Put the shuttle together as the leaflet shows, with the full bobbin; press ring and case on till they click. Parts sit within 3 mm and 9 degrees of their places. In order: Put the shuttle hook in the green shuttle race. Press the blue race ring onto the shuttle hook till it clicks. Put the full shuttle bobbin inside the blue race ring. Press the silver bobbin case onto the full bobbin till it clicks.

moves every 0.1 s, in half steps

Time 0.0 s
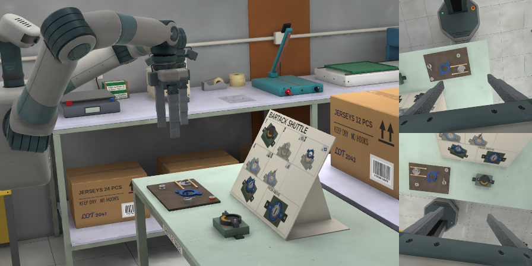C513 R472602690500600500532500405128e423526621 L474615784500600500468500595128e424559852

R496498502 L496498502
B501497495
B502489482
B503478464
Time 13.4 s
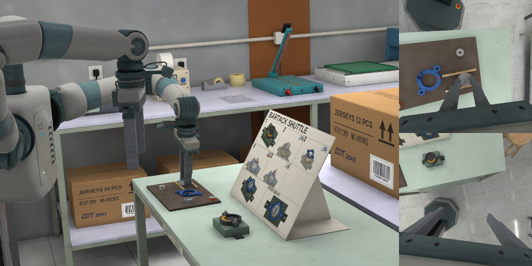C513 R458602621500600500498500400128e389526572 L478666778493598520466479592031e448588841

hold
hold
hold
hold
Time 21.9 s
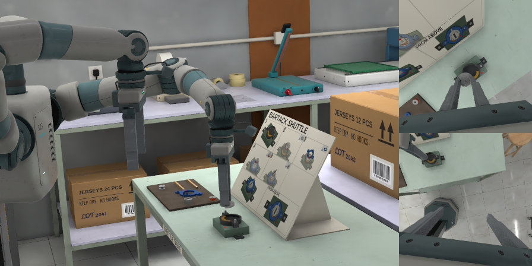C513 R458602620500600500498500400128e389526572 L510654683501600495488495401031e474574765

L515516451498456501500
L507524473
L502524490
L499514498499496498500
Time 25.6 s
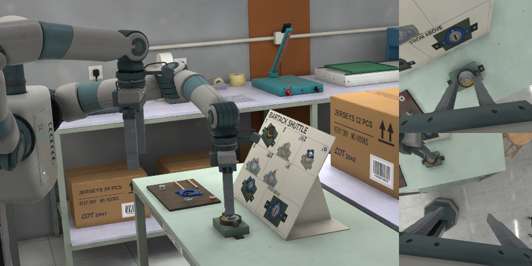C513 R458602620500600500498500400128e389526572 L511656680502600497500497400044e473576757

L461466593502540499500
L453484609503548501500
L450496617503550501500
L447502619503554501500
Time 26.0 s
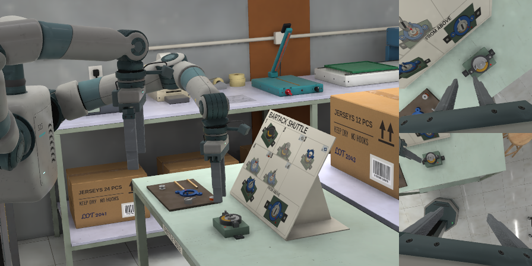C513 R458602621500600500498500400128e389526572 L505654696502600498476498403044e473571774

L448502621503554501500
L448502621503554501500
L448502621503554503500
L448504621503554503500e472498612
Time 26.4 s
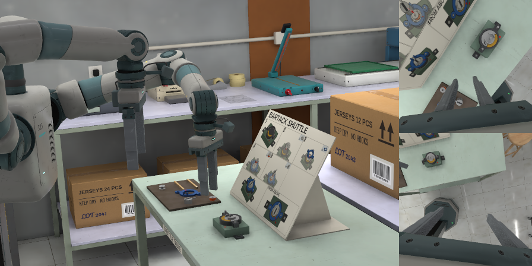C513 R458602621500600500498500400128e388526572 L497654714501600498449499414044e470571793

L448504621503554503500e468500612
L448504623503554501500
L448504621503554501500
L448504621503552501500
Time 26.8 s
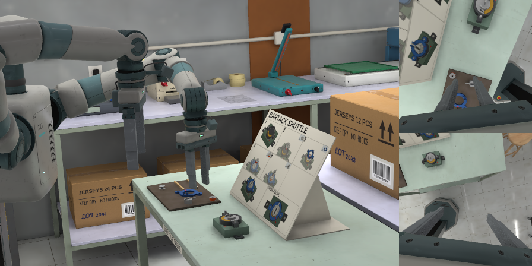C513 R458602621500600500498500400128e389526572 L490655733501600499427500432044e465571811

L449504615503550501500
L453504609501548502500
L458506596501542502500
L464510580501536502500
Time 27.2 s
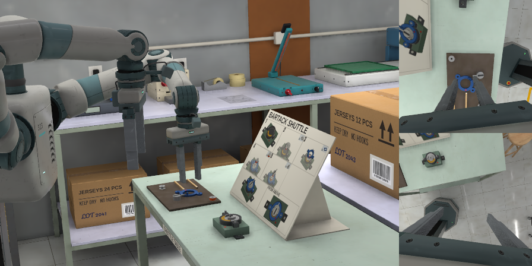C513 R458602621500600500498500400128e389526572 L483656749500600500412500452044e456573827

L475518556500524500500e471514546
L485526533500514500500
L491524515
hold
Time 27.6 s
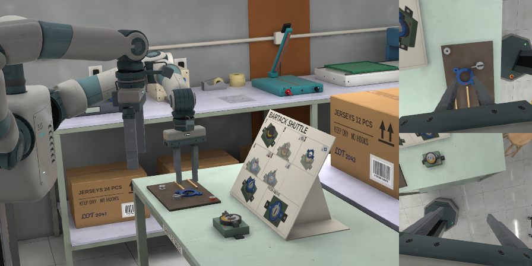C513 R458602621500600500498500400128e389526572 L480660754500600500408500460044e452575833

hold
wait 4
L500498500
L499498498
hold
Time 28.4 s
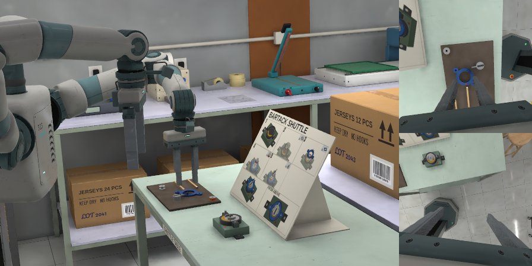C513 R458602621500600500498500400128e389526572 L480660754500600500409500460044e453576833

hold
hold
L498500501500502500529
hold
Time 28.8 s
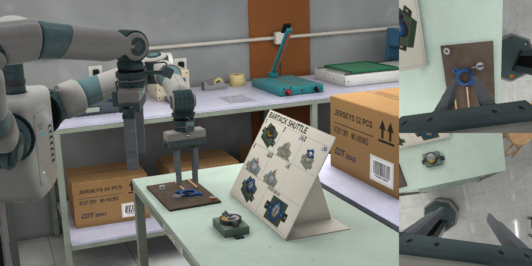C513 R458602621500600500498500400128e389526572 L480660754500600500408500460058e453576833

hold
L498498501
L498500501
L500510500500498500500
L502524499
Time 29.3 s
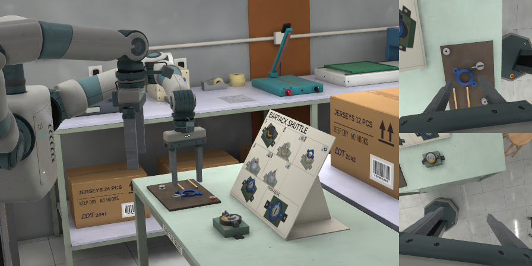C513 R458602621500600500498500400128e389526572 L480661754500600500408500460073e453576833

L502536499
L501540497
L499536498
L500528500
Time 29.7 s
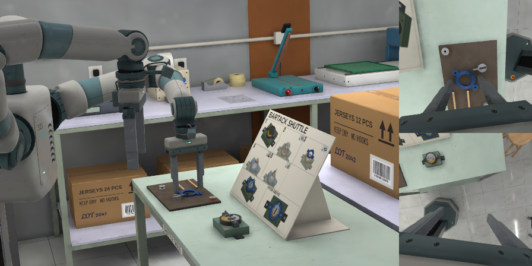C513 R458602621500600500498500400128e389526572 L481666754500600500409500460073e454579832

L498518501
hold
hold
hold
